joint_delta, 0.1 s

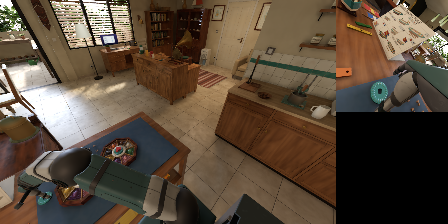R joints -35 57 71 15 0, 640 425 924, 0 -1 -100, 82 58 -1, 69, tips 15 -10 124, 15 104 124, 7 43 74. Torso joints 685. Base. Camera 2 113 1650, 57 -55 -61, -70 -72 0

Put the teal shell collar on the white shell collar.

R500509500488501499t500499500i500500500m500500500
